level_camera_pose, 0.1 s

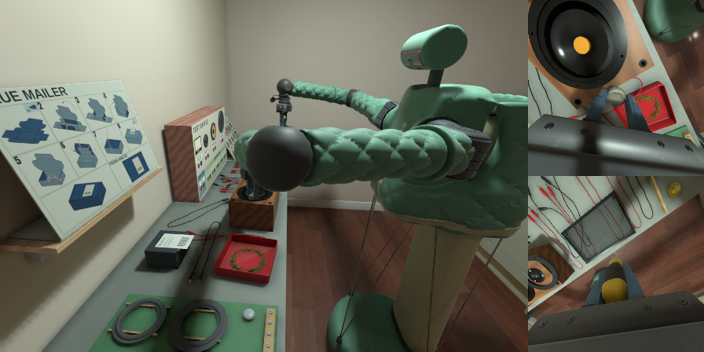R 116 304 1481, 0 100 -1, 46 1 89, 29. L -42 467 895, 0 100 0, 60 0 -80, 33. Base. Camera 1443, 0 40 92, 100 -1 0
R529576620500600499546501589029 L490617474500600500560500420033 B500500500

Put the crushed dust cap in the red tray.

R529576621500600499546501589019 L489617461500600500560500420031
